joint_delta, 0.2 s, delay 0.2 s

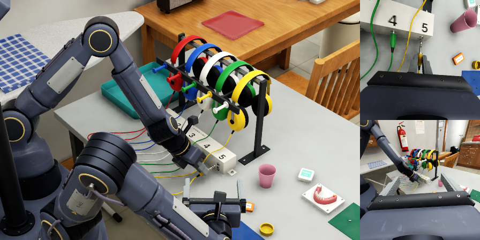R joints 68 13 18 112 60 89 41, 376 -311 305, 52 85 -7, 86 -52 0, 110. L joints -26 56 -4 104 75 -19 135, 537 -8 41, 52 -13 -84, 17 -95 26, 11. Torso joints 481. Camera -191 -1159 1275, 39 69 -61, 87 -50 -1

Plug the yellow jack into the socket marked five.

L500501497494510504490489
